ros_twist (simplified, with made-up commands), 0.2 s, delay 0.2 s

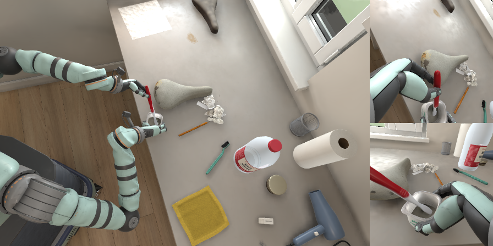R 531 -368 43, 60 22 -77, 35 -94 0, 54, tips 12 7 104, 18 73 105, 4 74 106. L 591 -300 129, 2 -95 -32, -75 -22 63, 0, tips 13 -31 104, 15 -48 105, 5 -38 53. Camera 226 -503 975, 37 3 -93, 44 -88 15

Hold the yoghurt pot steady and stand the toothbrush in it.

right_twist: {linear: {x: 0.006, y: -0.006, z: 0.000}, angular: {x: 0.00, y: 0.01, z: 0.73}}
right_gripper: {position: 0.039}
right_thumb: {thumb_x: 0.000, thumb_y: 0.000, thumb_z: 0.000}
right_index: {index_x: 0.000, index_y: 0.000, index_z: 0.000}
right_middle: {middle_x: 0.000, middle_y: 0.000, middle_z: 0.000}
left_twist: {linear: {x: -0.045, y: -0.022, z: 0.036}, angular: {x: 0.17, y: -0.57, z: -0.37}}
left_gripper: {position: 0.000}
left_thumb: {thumb_x: 0.000, thumb_y: 0.000, thumb_z: 0.000}
left_index: {index_x: 0.000, index_y: 0.000, index_z: 0.000}
left_middle: {middle_x: 0.000, middle_y: 0.000, middle_z: 0.000}
